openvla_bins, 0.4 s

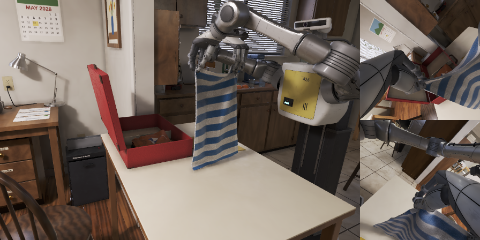R 249 -216 1008, 1 97 23, 47 20 -86, 0, tips 18 45 135, 27 55 136, 2 52 136, -11 49 131. L 68 -200 919, -33 89 30, 46 43 -78, 0, tips 17 -43 135, 27 -55 136, 4 -53 135, -11 -51 132. Base. Camera 522, 3 -95 -30

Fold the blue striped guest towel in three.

136 152 120 145 126 136 0 128 128 128 128 128 128 128 128 128 128 128 128 131 147 121 106 131 116 0 128 128 128 128 128 128 128 128 128 128 128 128 128 128 128
